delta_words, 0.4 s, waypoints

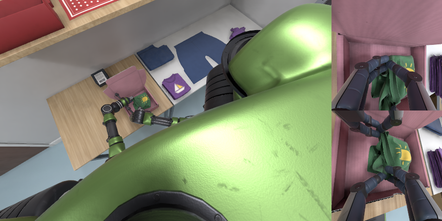R -211 839 284, -1 74 67, 74 -45 50, 0, tips 0 -8 145, 12 4 147, -12 5 147. L -287 839 371, 14 83 55, 79 -42 44, 0, tips 0 7 146, 12 -4 147, -12 -4 146. Base. Camera 1709, 0 95 31, 100 0 0

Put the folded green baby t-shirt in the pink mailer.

R left 4 down 13 near 3 tipnear 1 tipleft 1t500525486i500481489m500479489 L left 6 down 14 near 3 tipnear 1 tipleft 1t500473484i500520489m500519490 B500500500
